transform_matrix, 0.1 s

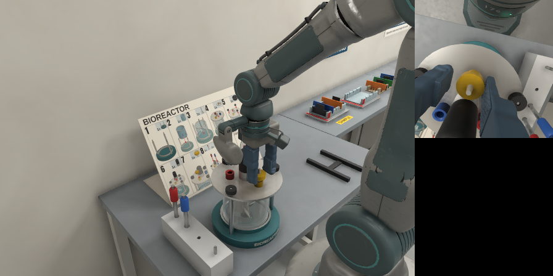R 331 -16 202, 0 0 -100, 10 99 0, 44. Base. Camera -100 491 698, 67 -56 -49, -66 -75 -4
matrix: -0.995 0.104 0.000 0.331 0.104 0.995 -0.005 -0.016 -0.001 -0.005 -1.000 0.202; gripper: 0.044
base: 0.000 0.000 0.000

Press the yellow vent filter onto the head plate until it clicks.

matrix: -0.995 0.104 -0.002 0.331 0.104 0.995 0.002 -0.017 0.002 0.002 -1.000 0.203
